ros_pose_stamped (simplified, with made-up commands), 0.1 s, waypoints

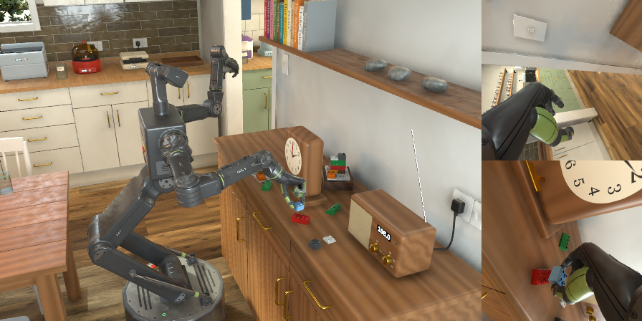R 428 -520 66, 13 -50 -86, 96 28 -2, 15, tips 15 25 124, 15 66 125, 7 44 66, -9 40 58, -21 39 53. L 481 539 305, -8 61 -79, -99 -12 1, 26, tips 15 -18 124, 15 -75 126, 7 -43 74, -10 -40 66, -22 -39 59. Base. Camera -191 -1800 888, 27 87 -41, 95 -31 -2
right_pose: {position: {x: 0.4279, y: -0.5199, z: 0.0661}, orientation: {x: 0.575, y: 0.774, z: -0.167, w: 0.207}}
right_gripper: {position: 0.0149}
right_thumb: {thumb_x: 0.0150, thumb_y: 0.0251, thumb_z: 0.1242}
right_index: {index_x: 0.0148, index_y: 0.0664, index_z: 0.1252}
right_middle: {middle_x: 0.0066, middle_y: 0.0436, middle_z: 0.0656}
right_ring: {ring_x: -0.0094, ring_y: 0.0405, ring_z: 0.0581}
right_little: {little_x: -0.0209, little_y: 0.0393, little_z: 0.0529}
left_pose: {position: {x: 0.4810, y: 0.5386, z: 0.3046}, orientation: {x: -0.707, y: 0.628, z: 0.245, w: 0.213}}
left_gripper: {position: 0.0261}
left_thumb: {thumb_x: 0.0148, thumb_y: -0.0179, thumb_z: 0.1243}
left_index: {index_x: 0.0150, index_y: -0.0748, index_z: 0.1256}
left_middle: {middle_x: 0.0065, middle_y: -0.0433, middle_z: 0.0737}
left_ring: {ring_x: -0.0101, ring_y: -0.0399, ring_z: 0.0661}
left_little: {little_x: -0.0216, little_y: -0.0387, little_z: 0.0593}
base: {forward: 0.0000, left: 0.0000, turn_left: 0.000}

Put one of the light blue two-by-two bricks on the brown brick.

right_pose: {position: {x: 0.4049, y: -0.4249, z: 0.0946}, orientation: {x: 0.576, y: 0.773, z: -0.169, w: 0.204}}
right_gripper: {position: 0.0000}
right_thumb: {thumb_x: 0.0160, thumb_y: 0.0389, thumb_z: 0.1211}
right_index: {index_x: 0.0166, index_y: 0.0529, index_z: 0.1222}
right_middle: {middle_x: 0.0066, middle_y: 0.0446, middle_z: 0.0633}
right_ring: {ring_x: -0.0095, ring_y: 0.0406, ring_z: 0.0578}
right_little: {little_x: -0.0209, little_y: 0.0402, little_z: 0.0519}
left_pose: {position: {x: 0.4806, y: 0.5388, z: 0.3046}, orientation: {x: -0.707, y: 0.627, z: 0.247, w: 0.215}}
left_gripper: {position: 0.0264}
left_thumb: {thumb_x: 0.0147, thumb_y: -0.0181, thumb_z: 0.1243}
left_index: {index_x: 0.0149, index_y: -0.0750, index_z: 0.1256}
left_middle: {middle_x: 0.0065, middle_y: -0.0432, middle_z: 0.0738}
left_ring: {ring_x: -0.0101, ring_y: -0.0399, ring_z: 0.0662}
left_little: {little_x: -0.0213, little_y: -0.0386, little_z: 0.0592}
base: {forward: 0.0000, left: 0.0006, turn_left: 0.000}
